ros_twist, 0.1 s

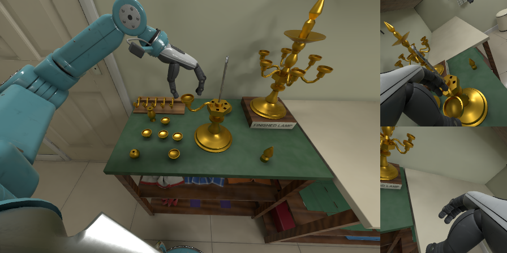R 455 -332 295, 5 12 -99, 91 -41 0, 52, tips 15 13 124, 24 80 125, 6 80 125. L 512 204 248, -6 -13 -99, -64 77 -6, 56, tips 15 -11 125, 24 -82 125, 6 -82 126. Base. Camera 171 34 489, 63 30 -72, 43 -90 0

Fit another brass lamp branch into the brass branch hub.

right_twist: {linear: {x: 0.000, y: 0.000, z: 0.000}, angular: {x: 0.00, y: 0.00, z: 0.00}}
right_gripper: {position: 0.052}
right_thumb: {thumb_x: 0.000, thumb_y: 0.000, thumb_z: 0.000}
right_index: {index_x: 0.000, index_y: 0.000, index_z: 0.000}
right_middle: {middle_x: 0.000, middle_y: 0.000, middle_z: 0.000}
left_twist: {linear: {x: 0.009, y: 0.012, z: 0.099}, angular: {x: 0.00, y: 0.00, z: 0.00}}
left_gripper: {position: 0.057}
left_thumb: {thumb_x: 0.000, thumb_y: 0.000, thumb_z: 0.000}
left_index: {index_x: 0.000, index_y: 0.000, index_z: 0.000}
left_middle: {middle_x: 0.000, middle_y: 0.000, middle_z: 0.000}
cmd_vel: {linear: {x: 0.000, y: 0.000}, angular: {z: 0.00}}
